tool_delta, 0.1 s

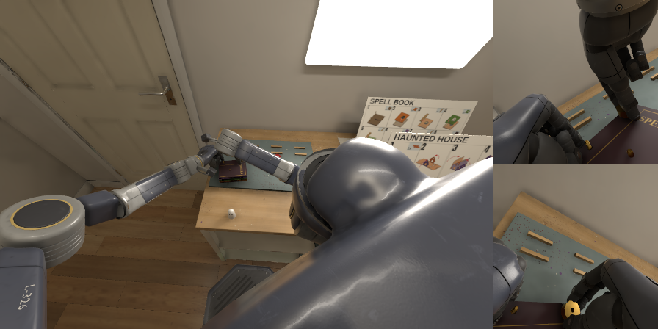R -29 558 469, 0 100 0, 36 1 93, 13, tips 11 33 127, 20 60 125, 4 62 126, -10 40 66, -22 39 60. L -112 574 478, 36 87 33, -23 43 -87, 0, tips 21 -44 80, 18 -47 124, 6 -43 74, -10 -40 66, -22 -39 60. Base. Head -41 52. Camera 628, 0 79 62, 100 0 0

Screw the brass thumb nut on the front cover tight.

R501501502500500521487t504510498i499494499m500498499r500500500l500500500 L500500500500500500501t500500500i500499500m500500500r500500500l500500501 B500500500 E500500
